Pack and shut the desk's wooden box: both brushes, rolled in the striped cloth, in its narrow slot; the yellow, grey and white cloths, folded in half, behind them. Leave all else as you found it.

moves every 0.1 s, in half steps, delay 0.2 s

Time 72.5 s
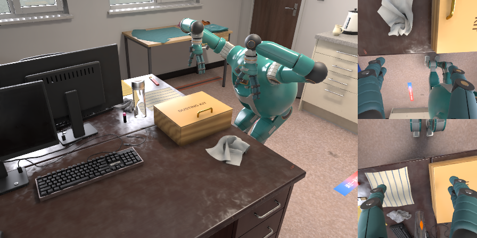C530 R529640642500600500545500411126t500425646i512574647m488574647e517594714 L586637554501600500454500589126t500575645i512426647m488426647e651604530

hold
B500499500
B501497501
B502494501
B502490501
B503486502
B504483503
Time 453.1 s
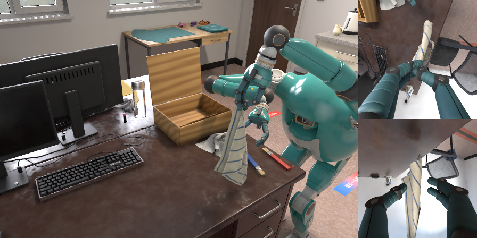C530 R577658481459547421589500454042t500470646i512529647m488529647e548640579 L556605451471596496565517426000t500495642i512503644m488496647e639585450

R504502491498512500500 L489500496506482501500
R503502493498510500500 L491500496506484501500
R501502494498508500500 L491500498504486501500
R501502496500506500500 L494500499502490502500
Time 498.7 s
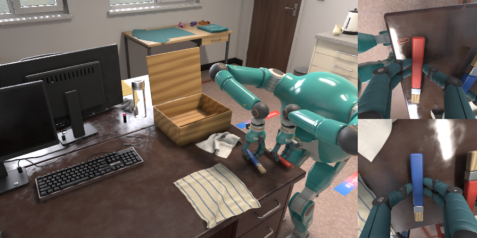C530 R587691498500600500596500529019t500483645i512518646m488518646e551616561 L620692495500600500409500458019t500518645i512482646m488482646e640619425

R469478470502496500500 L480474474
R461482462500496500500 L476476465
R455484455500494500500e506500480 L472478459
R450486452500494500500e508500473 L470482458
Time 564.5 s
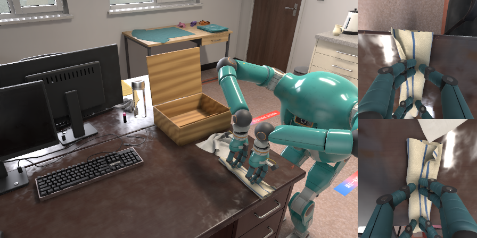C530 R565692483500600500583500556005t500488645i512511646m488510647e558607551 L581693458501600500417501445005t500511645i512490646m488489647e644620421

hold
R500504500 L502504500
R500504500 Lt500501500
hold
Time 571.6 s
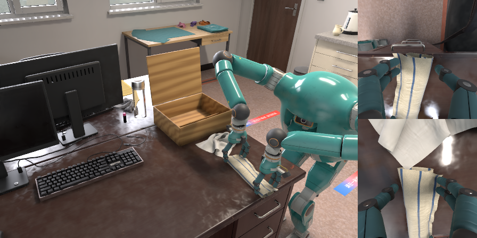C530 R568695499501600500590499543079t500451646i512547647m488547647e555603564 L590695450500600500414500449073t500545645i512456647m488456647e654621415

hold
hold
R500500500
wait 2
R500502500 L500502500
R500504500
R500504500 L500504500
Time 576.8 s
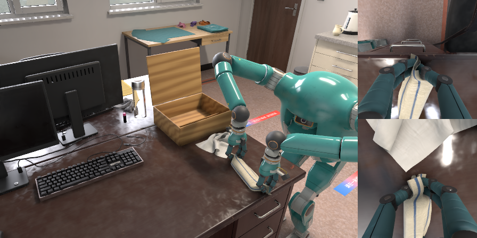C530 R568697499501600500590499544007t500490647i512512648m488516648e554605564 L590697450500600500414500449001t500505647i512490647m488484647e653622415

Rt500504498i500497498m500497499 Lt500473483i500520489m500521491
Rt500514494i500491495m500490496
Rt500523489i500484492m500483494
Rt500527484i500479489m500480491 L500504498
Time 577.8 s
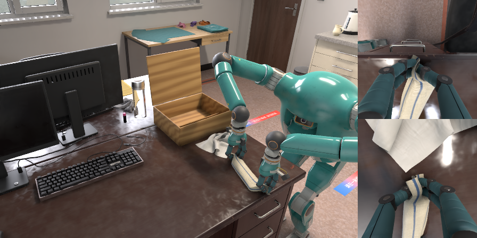C530 R568697499501600500590499543001t500492645i512509647m488511646e554605564 L590698450500600500414500449000t500503645i512490647m488489645e653622415

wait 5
R500502498 L500502500
R500498498 L500498500
R500492498 L500492500
R500486498 L500486500
R500482500 L502480500
R500478500 L500478500
R500478500 L500478500
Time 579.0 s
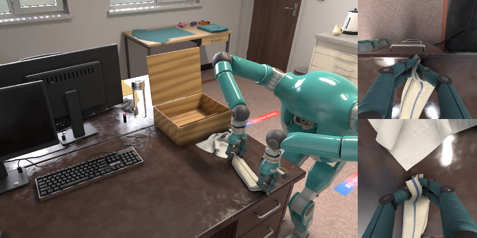C530 R568695499501600500590499544001t500492645i512509647m488511646e554604564 L590696450500600500414500449000t500503645i512490647m488490645e653622415

R498478500 L500478500
R500478500 L500478502
R500478500 L500478502
R500478498 L500478500
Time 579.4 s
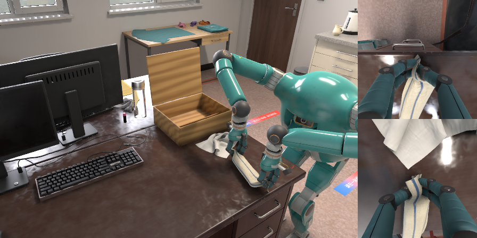C530 R567690499501600500590499544001t500492645i512509647m488511646e555602565 L590691451500600500414500449000t500503645i512490647m488490645e654619415

R500480498 L500478500
R500482500e506486501 L500482500
R500484500 L500484500
R500488500 L500488500
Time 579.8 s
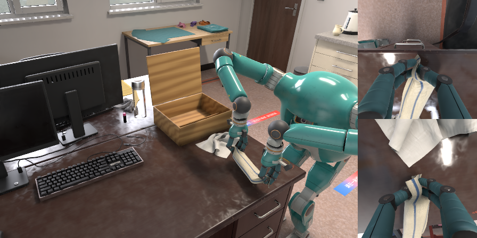C530 R568686499501600500590499544001t500492645i512509647m488511646e555601566 L590686451500600500414500449000t500503645i512490647m488490645e655617415

R500492500 L500492500
hold
R500498500
hold
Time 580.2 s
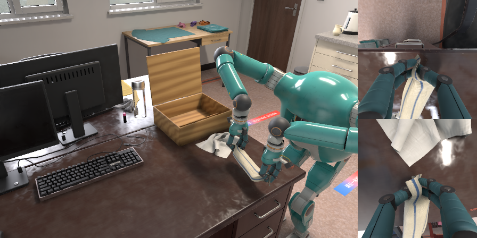C530 R568683499501600500590499544001t500492645i512509647m488511646e556599567 L590684451500600500414500449000t500503645i512490647m488490645e655616415

hold
R501492504500504500500 L497492503500502500500
R502484508500506500500 L495482503500506500500
R503472512500508500500 L491472506500508500500
R504464516500510500500 L486464509500510500500
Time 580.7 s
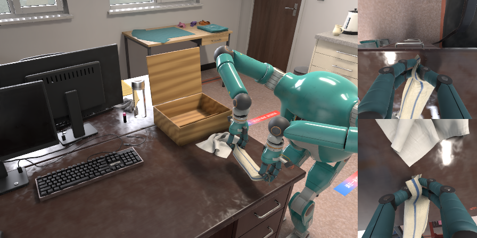C530 R568682499501600500591499542001t500492645i512509647m488511646e556598567 L590682451500600500414500450000t500503645i512490647m488490645e655616415

R504456520500512502500 L482456512500514500500
R505454523500516500500 L479452515500516500500
R506454525500516500500 L478456519500516500500
R505460530502516500500e502494534 L476460520500516500500
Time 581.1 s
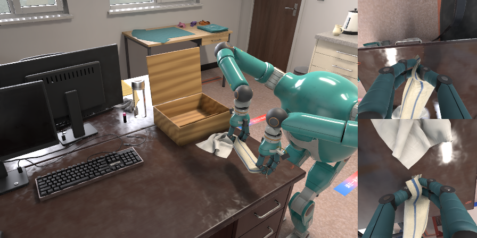C530 R569674503500600500594500534001t500492645i512509647m488511646e557595572 L587674453500600500409500458000t500503645i512490647m488490645e653613417

R505466530500518500500e500498535 L474466522500518500500e475482524
R505470530500520500500e498502535 L471470525500520500500
R505470530500522500500e497504533 L471472525500520500500
R505474532502522500500e499502533 L471474527500522500500t500476485
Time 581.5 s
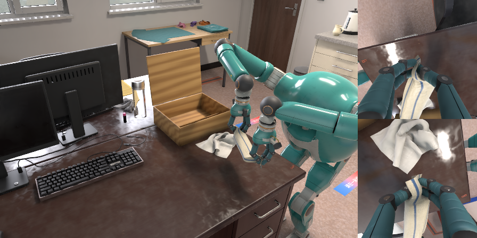C530 R570665509500600500598500521001t500492645i512509647m488511646e558593580 L581666458500600500405500470000t500503645i512490647m488490645e647610422

R506476534500522500500e500504535 L468474532500522502500
R506476534500522500500e498508537 L467476534500522502500
R506478536500522500500e500506537 L465478537498522500500
R506480536500522498500e500508537 L464480539498522500500
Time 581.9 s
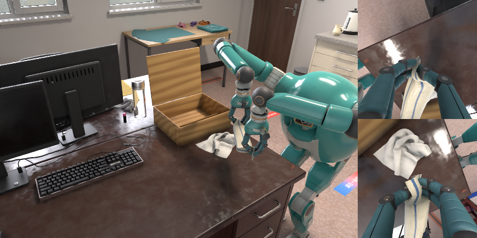C530 R571659517500600500600500504001t500492645i512509647m488511646e557593588 L574660464500600500401500486000t500503645i512490647m488490645e641607428

R506482537500522498500e500512537 L462484541500522500500
R505486538502522500500 L463486543500522500500
R504490534502520500500 L466490541500520500500
R505494530500518500500e502510528 L471494533500516502500
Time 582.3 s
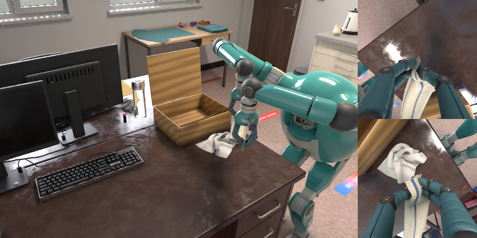C530 R572655525501600500599499487000t500492645i512509647m488511646e557595597 L566656473500600500400500504000t500503645i512490647m488490645e632606437

R503498524500512500500e499514523 L477498526500512502500
R502498516500508500500e499510515 L484498518500508500500
Re499506506 L492498508500504500500
hold
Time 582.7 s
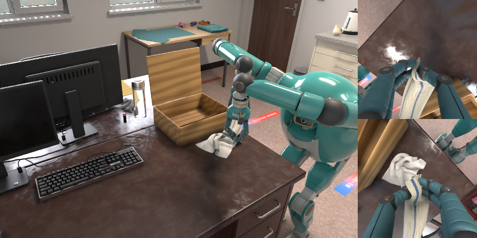C530 R573654531500600500597500476000t500492645i512509647m488511646e558597603 L560654480500600500401500515000t500503645i512490647m488490645e626607446

hold
hold
hold
hold
hold
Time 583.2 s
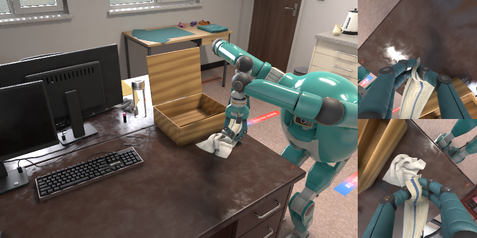C530 R573654531500600500597500475000t500492645i512509647m488511646e558598604 L559654480500600500401500516000t500503645i512490647m488490645e625607447

hold
R502500498 L502500498 B500500499
R503500493 L505500493 B500499498
R502500491500498500500 L506500490500498500500 B500498496
R504500489 L508500488 B500497495
R505500487500498500500 L511500485500498500500 B501497494
R507500484500496500500 L512500481500496500500 B501497492
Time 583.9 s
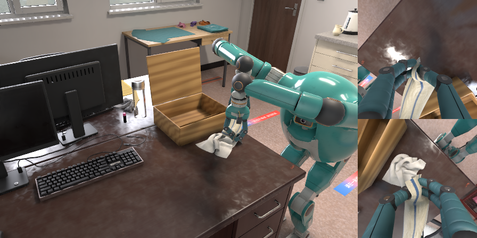C530 R573654531500600500597500475000t500492645i512509647m488511646e558598604 L559654480500600500401500516000t500503645i512490647m488490645e625607446

R508500480500496500500 L513500477500496500500 B501496491
R509500477500496500500 L517500476500496500500 B500495490
R511500475500496500500 L519500473500496500500 B500495489
R512500473500496500500 L520500471500496498500 B501495487
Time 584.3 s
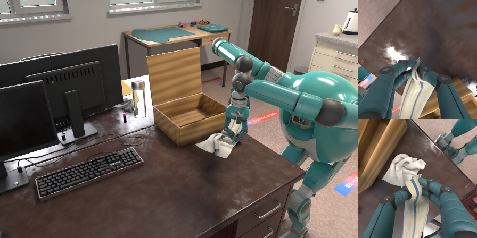C530 R573654531500600500597500475000t500492645i512509647m488511646e557597603 L559654480500600500401500516000t500503645i512490647m488490645e624606445

R514500470500494500500 L522500468500494498500 B501494486
R511500469500494500500 L523500464500494500500 B501493486
R513500466500494500500e500488463 L525500464500494500500 B501493485
R516500463498494500500 L526498461500494500500 B501492483
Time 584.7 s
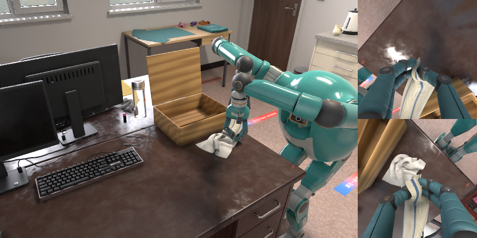C530 R573654531500600500597500475000t500492645i512509647m488511646e557596603 L560654480500600499401500516000t500503645i512490647m488490645e623606443

R518500461498492500500 L529500456500492500500 B501492482
R516500462500492500500 L529500456500492500500 B501492482
R517500457500492500500 L531500454500492500500 B501491481
R518500455500492500500 L532500452500492500500 B501490480
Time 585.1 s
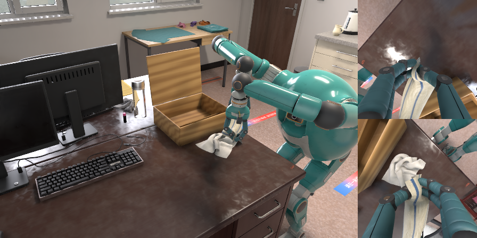C530 R573654531500600500597500475000t500492645i512509647m488511646e557594603 L560654480500600499401500516000t500503645i512490647m488490645e622606440

R518500455500492500500e503492450 L534498451500492498500 B501490479
R520500454500492500500e505490450 L536498449500492498500 B502490479
R522500452500492500500e505492450 L535500447500490500500 B502490478
R519500450500490500500 L535502445500490500500 B501490477
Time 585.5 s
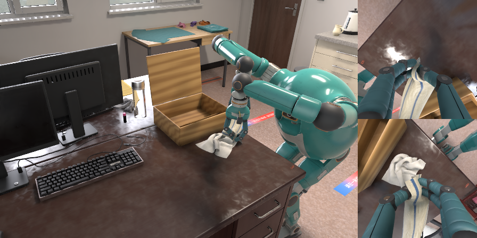C530 R573654531500600500597500475000t500492645i512509647m488511646e557593603 L560654480500600499401500516000t500503645i512490647m488490645e621607438

R519500450498490500500 L537500444500492500500e551496464 B501490477
R523500450498492500500 L541498446500492500500 B501489477
R523500448500490500500 L540500444500490500500 B501489476
R521500448500490500500 L538500442500490498500 B502489476
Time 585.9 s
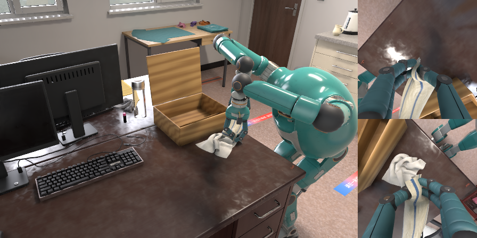C530 R573654530500600500597500476000t500492645i512509647m488511646e559592603 L560654479500600499401500516000t500503645i512490647m488490645e620607437

R521500448500490500500e511496448 L538500442500490498500 B502489476
R523500446500490500500e514494445 L540500442500490500500 B501489475
R525500447498490500500 L542500441500490500500 B501489475
R525500447498490500500 L540498444500490500500 B501489476
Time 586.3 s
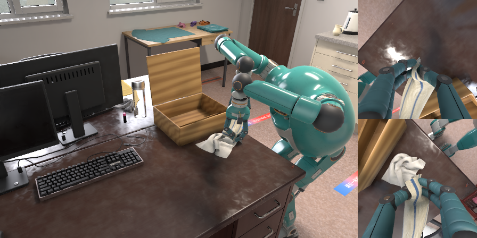C530 R573654530500600500597500476000t500492645i512509647m488511646e561592603 L560654479500600499401500516000t500503645i512490647m488490645e620607437

R521500446500492500500 L538500442500490498500 B502489476
R521500448500492500500 L538500442500490498500 B502489476
R523500448500490500500e517500449 L538500442500490500500 B501489476
R523500450500490500500e519500448 L540500444500490500500 B501489476
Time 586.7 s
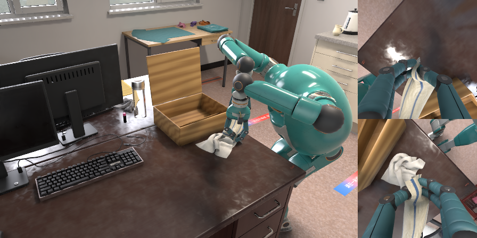C530 R573654530500600500597500475000t500492645i512509647m488511646e564593603 L560654479500600499401500515000t500503645i512490647m488490645e621609439

R523500450500490500500e518504451 L541500446500490500500 B501489476
R519502450500490500500e518506451 L537500446500492500500 B501489477
R520500452498492500500 L535500447500492500500 B502490478
R522500454498492500500 L535500447500490500500 B502490478
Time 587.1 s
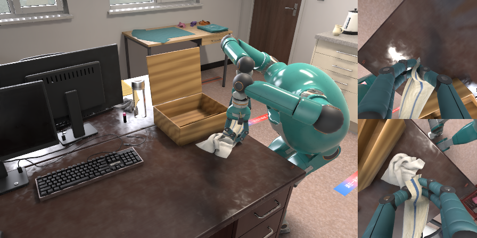C530 R574654530501600500597499476000t500492645i512509647m488511646e569594604 L560654479500600500401500515000t500503645i512490647m488490645e623611441

R520500452500492500500 L533500447500490500500 B501490478
R518500455500492500500 L532498452500492498500 B501490479
R519500457500492502500 L533498454500492500500 B501491481
R515500460500492502500 L531500454500492500500 B501492481
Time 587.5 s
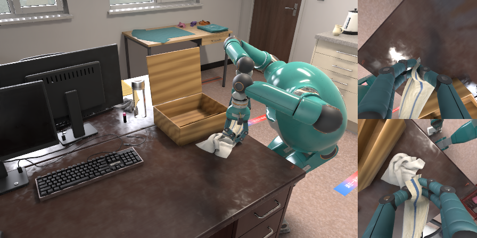C530 R573654530501600500597499475000t500492645i512509647m488511646e573596604 L560655479500600500401500515000t500502645i512490647m488490645e624612445

R515500460500492500500e522502462 L531502456498494500500 B501492482
R516500463498492500500 L528500459498494500500 B501492483
R515500466498494500500 L526500461500494500500 B501492484
R513500466500496500500 L525500464500494500500 B501493484
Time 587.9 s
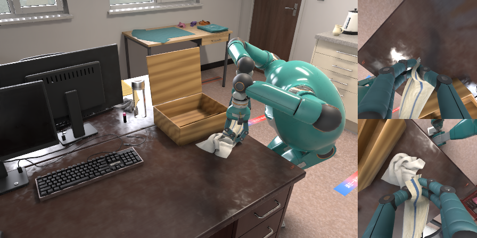C530 R573654530500600500597500476000t500492645i512509647m488511646e579597603 L560654478500600499401500516000t500502645i512490647m488490645e626613448

R513500468500494500500 L523500466500494500500e530510495 B501494485
R512500473500494500500 L522500468500494498500e525514494 B501494487
R511500475500496500500 L518498471500494500500e524508497 B501494488
R511500477500496500500 L517498474500496500500 B501495489
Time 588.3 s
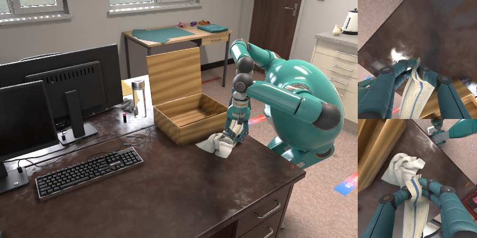C530 R573654530500600500597500476000t500492645i512509647m488511646e583599603 L560655479500600499401500516000t500502645i512490647m488490645e627615452

R510500479500496500500 L515500476500496500500 B501496490
R508500480500496500500 L514500478500496500500 B500496492
R507500484 L512500483 B500496493
R506500488500498500500 L509500488500498500500 B500497494
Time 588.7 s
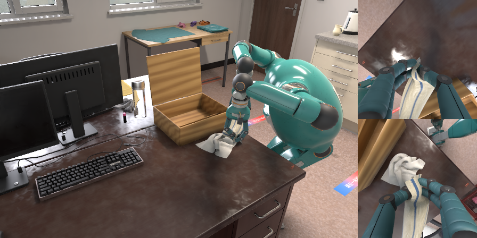C530 R573654530501600500597499476000t500492645i512509647m488511646e587601603 L560654479500600500401500515000t500502645i512490647m488490645e628616455

R504500491 L506500490 B500498495
R503502493 L504500491 B500499497
R501500496 L505500493 B501499498
L502500498500498500500
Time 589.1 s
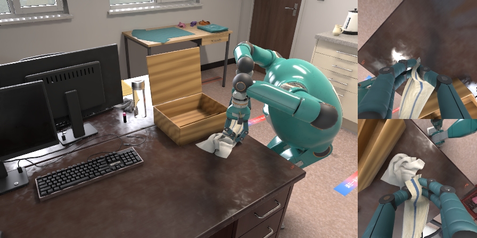C530 R574654530501600500597499476000t500492645i512509647m488511646e589602602 L560654479500600500401500516000t500502645i512490647m488490645e628617457

hold
L500500500
hold
hold
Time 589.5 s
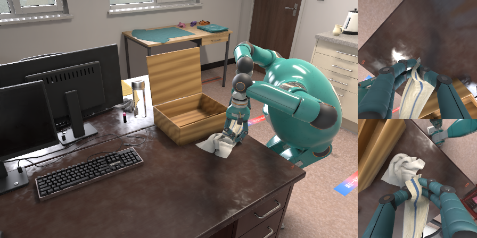C530 R573654530501600500597499475000t500492645i512509647m488511646e589602602 L560654479500600500401500515000t500502645i512490647m488490645e628617457

hold
R499500504500502500500 L495500505500502500500
R498500509500504498500 L489500513500504498500
R495500515498508498500 L482500520500508498500
